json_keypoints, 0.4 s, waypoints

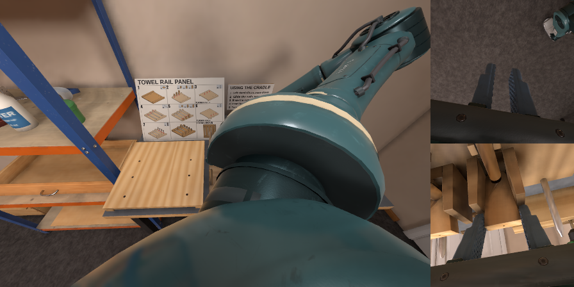R 26 -572 93, -56 -33 -76, 50 -87 0, 44. L 288 418 166, -1 1 -100, -71 -70 0, 20. Base. Head -62 45. Camera 67 -72 532, 33 -62 -71, -88 -47 0
{"right": {"points": [93.3, -533.2, 184.0, 9.9, -544.7, 92.7, 41.9, -600.2, 92.9]}, "left": {"points": [289.1, 417.6, 286.3, 273.7, 404.3, 166.4, 301.8, 432.2, 166.2]}, "base": [0.0, 0.0, 0.000], "head": [-1.083, 0.786]}

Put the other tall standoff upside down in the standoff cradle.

{"right": {"points": [103.7, -526.9, 184.2, 23.0, -542.5, 92.8, 50.0, -589.4, 92.9]}, "left": {"points": [289.2, 417.5, 286.4, 273.7, 404.3, 166.5, 301.8, 432.1, 166.4]}, "base": [-0.2, 0.0, 0.000]}
